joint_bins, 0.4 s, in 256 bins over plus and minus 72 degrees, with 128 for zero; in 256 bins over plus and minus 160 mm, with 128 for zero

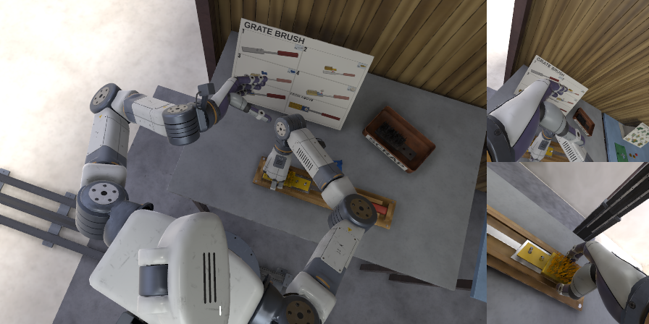R joints 59 11 -87 68 89 -102 -131, 436 -52 36, 3 -3 -100, -98 -19 -2, 49, tips 15 14 124, 24 78 126, 6 78 126, -10 43 56, -22 42 51. L joints 53 37 -38 144 34 -94 139, 477 61 451, 44 -83 -35, -80 -54 27, 96, tips 15 12 123, 21 -106 124, 4 -106 125, -13 -107 122, -28 -104 102. Torso joints 838. Base. Camera 121 -81 1300, 22 12 -97, 50 -86 1

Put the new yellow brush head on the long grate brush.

132 130 130 135 132 124 133 181 128 120 128 128 135 128 128 135 128 128 126 132 129 126 131 128 128 128 128 128 128 128 255 128 128 128 128 128 128 128 128 128 128 128 128 128 128 128 128 128 128 128
